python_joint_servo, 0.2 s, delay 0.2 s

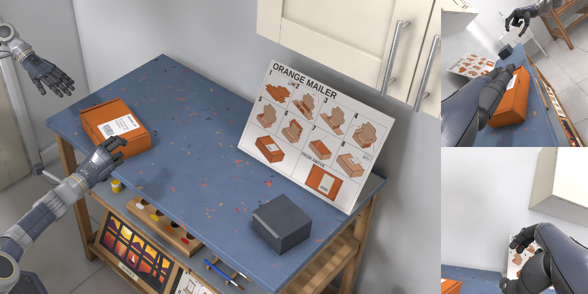R joints 87 72 -126 117 101 42 -22, 502 -220 957, 81 41 -42, 52 -18 83, 50, tips 15 14 124, 24 79 125, 6 79 125, -10 40 66, -21 39 59. L joints 67 63 -78 89 111 -70 -62, 479 190 895, 10 -32 -94, -26 90 -34, 29, tips 56 -104 74, 27 -143 97, 5 -153 102, -18 -145 98, -40 -120 88. Torso joints 506. Base. Camera 57 -1329 2039, 43 60 -68, 81 -58 0
right.servo_j([1.521, 1.254, -2.203, 2.034, 1.771, 0.739, -0.376])
right.gripper.move(0.050)
right.move_thumb(0.015, 0.014, 0.124)
right.move_index(0.024, 0.079, 0.125)
right.move_middle(0.006, 0.079, 0.125)
right.move_ring(-0.010, 0.040, 0.066)
right.move_little(-0.021, 0.039, 0.059)
left.servo_j([1.174, 1.106, -1.355, 1.553, 1.943, -1.221, -1.083])
left.gripper.move(0.029)
left.move_thumb(0.056, -0.104, 0.074)
left.move_index(0.027, -0.143, 0.097)
left.move_middle(0.005, -0.153, 0.102)
left.move_ring(-0.018, -0.145, 0.098)
left.move_little(-0.040, -0.120, 0.088)
torso.move(0.506)
base.move(0.000, 0.000, 0.000)

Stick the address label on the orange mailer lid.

finish()
